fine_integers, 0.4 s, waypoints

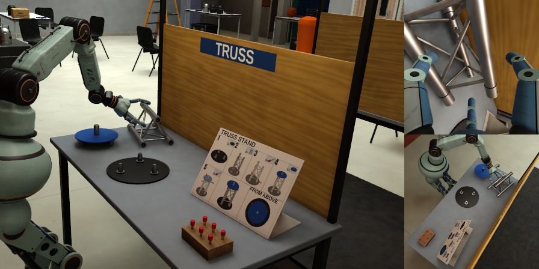R 628 98 847, 78 -37 -50, 2 -79 61, 137, tips 0 -76 147, 66 38 147, -66 38 147. Base. Camera -683 -1479 1484, 70 63 -33, 68 -73 6
62833,9848,84689,22786,3931,10932,13700,0,-7635,14679,6627,3839,14694,-6627,3836,14694,0,0,0

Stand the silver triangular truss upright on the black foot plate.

66312,8148,82445,22780,3939,10949,12584,0,-7132,14687,6076,3492,14707,-6044,3483,14707,-12,-17,-1
